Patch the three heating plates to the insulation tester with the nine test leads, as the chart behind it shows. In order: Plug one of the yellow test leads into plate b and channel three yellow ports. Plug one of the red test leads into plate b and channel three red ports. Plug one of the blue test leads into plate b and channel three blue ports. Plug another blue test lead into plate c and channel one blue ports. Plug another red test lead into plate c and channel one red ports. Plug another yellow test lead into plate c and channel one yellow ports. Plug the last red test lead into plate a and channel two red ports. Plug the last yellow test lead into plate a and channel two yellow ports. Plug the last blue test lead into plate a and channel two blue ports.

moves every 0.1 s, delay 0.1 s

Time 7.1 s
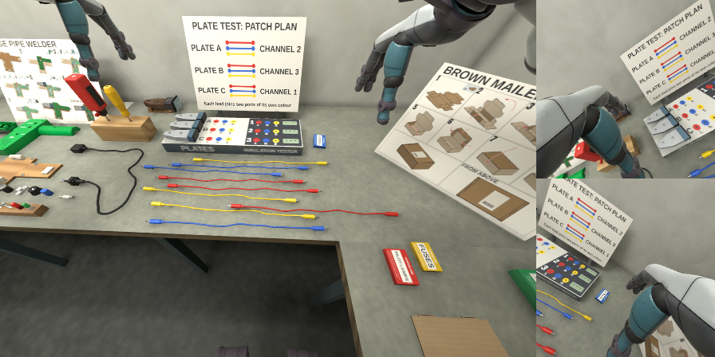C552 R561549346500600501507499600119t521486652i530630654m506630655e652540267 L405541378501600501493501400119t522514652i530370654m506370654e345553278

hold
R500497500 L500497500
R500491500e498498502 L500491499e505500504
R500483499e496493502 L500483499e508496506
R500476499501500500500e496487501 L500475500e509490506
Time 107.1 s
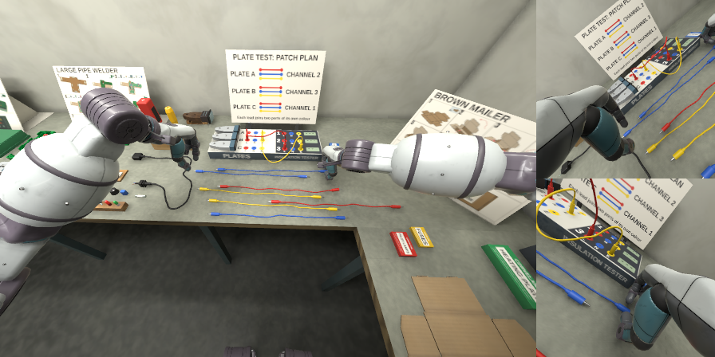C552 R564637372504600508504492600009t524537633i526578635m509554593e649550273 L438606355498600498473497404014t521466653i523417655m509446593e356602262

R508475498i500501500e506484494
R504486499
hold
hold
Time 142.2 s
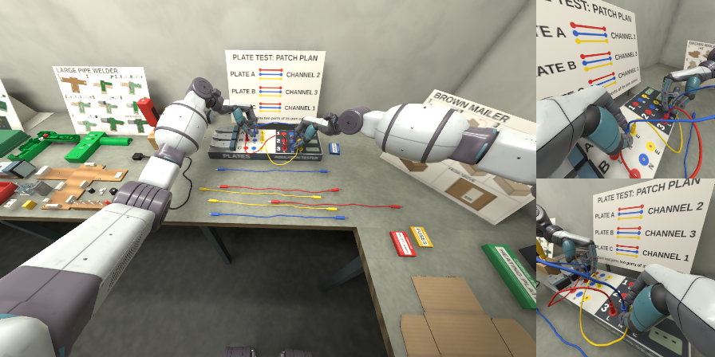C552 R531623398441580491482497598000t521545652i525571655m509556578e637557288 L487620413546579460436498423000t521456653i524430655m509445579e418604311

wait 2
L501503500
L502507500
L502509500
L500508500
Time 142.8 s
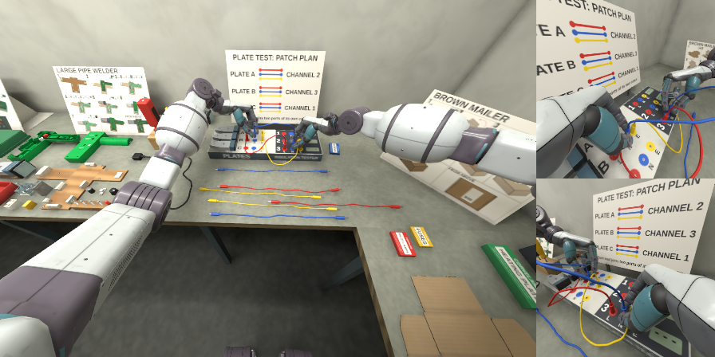C552 R531623398441580491482497598000t521545652i525571655m509556578e637557288 L488621413546579459436498423000t522456653i524430655m509445579e418605311

hold
hold
hold
L500493500
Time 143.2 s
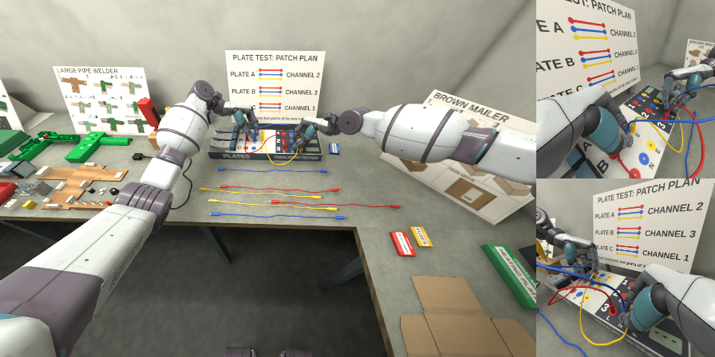C552 R531623398441580491482497598000t521545652i525571655m509556578e637557288 L488622413546579460436498423000t522456653i524430655m509445579e418605311

L500482500
L500474501
L500473500
L500474500
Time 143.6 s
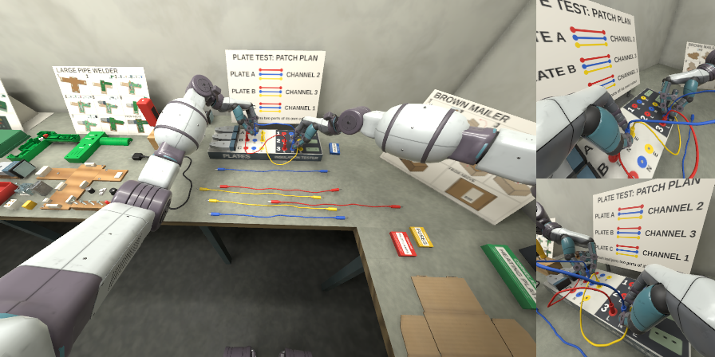C552 R531623398441580491482498598000t521545652i525571655m509556578e637557288 L488615413546579460436498423000t521456653i524430655m509445579e417603312

L500476500
L500484500
hold
hold
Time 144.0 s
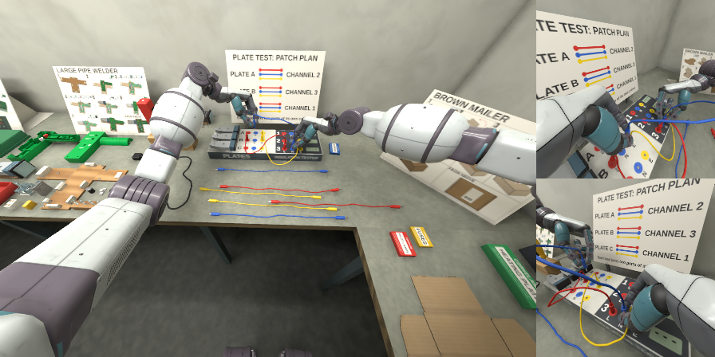C552 R531623398441580491482497598000t521545652i525571655m509556578e637557288 L488607413546579460436498423000t521456653i524430655m509445579e417600313

hold
hold
hold
hold
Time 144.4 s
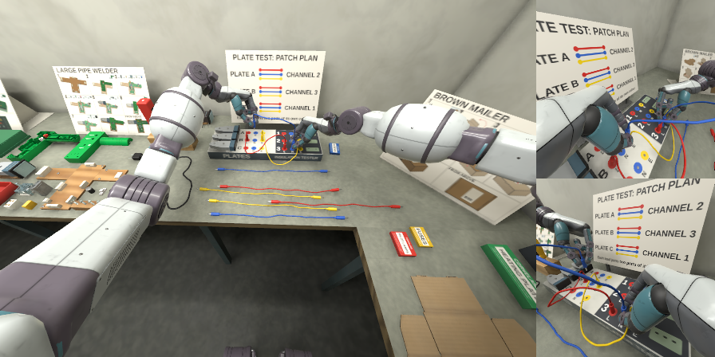C552 R531623398441580491482497598000t521545652i525571655m509556578e637557288 L488607413546579460436498423000t521456653i524430655m509445579e417600313

hold
L499513502
L499526503
L499533503
L499527502
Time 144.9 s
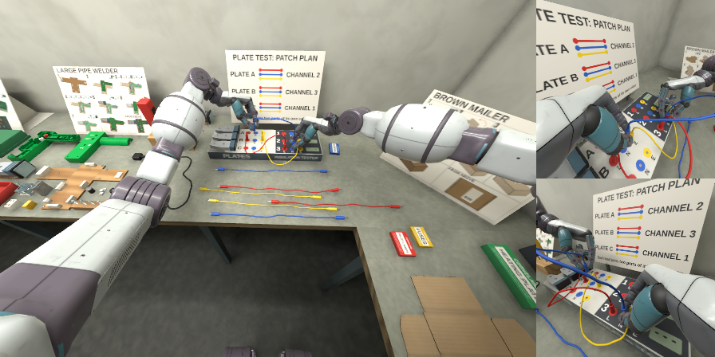C552 R531623398441580491482497598000t521545652i525571655m509556578e637557288 L488615414546579459436498423000t521456653i524430655m509445579e418602312

L499516501
hold
hold
hold
hold
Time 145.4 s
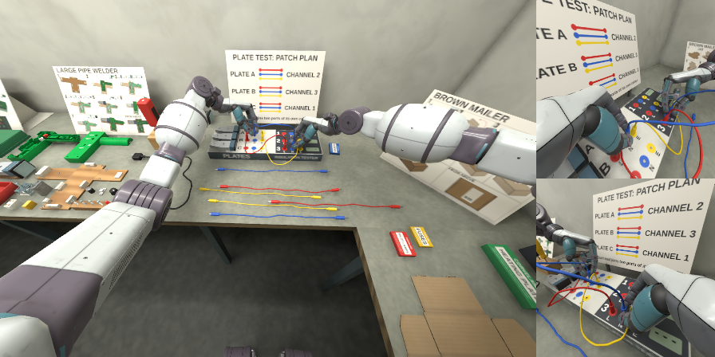C552 R531623398441580491482497598000t521545652i525571655m509556578e637557288 L487619414546579460436498423000t521456653i524430655m509445579e418604311

hold
hold
hold
L500504500
L500509500
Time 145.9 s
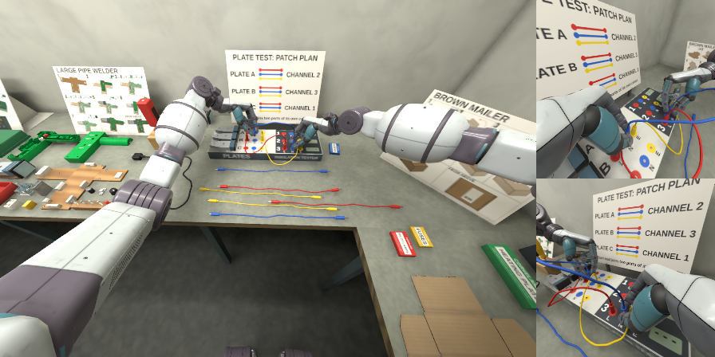C552 R531623398441580491482497598000t521545652i525571655m509556578e637557288 L487620414546579460436498423000t521456653i524430655m509445579e418604311

L500511500
L500509500
L500506500
hold
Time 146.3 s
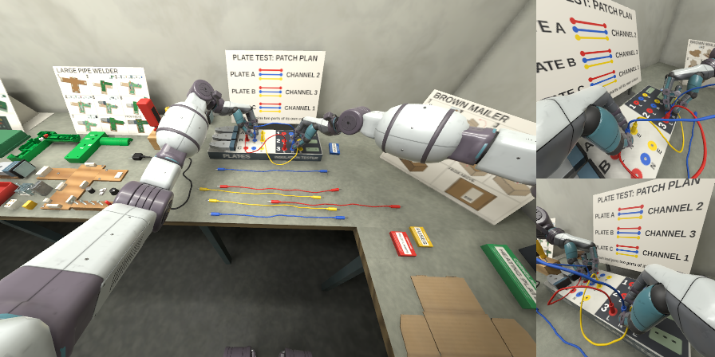C552 R531623398441580491482497598000t521545652i525571655m509556578e637557288 L487622414546579460436498423000t522456653i524430655m509445579e418605311

hold
L499504501
L499505501
hold
